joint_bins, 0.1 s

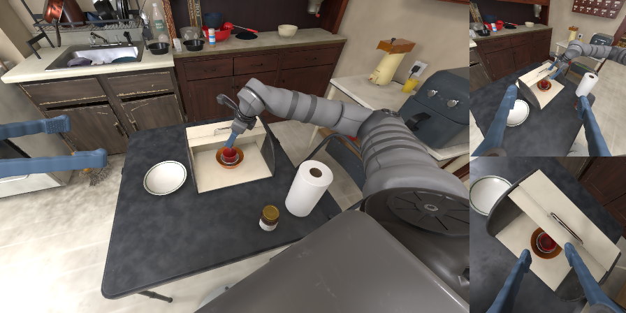R joints 61 60 -62 115 -149 94 -18, 573 -298 948, 45 5 -89, 59 -76 26, 71. L joints 62 61 -35 136 -103 68 -15, 432 89 1209, 37 -81 -45, -92 -39 -5, 124. Camera 89 -38 1426, 59 -33 -74, -49 -87 0

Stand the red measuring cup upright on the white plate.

124 127 129 131 120 131 145 155 128 128 128 128 128 128 128 255
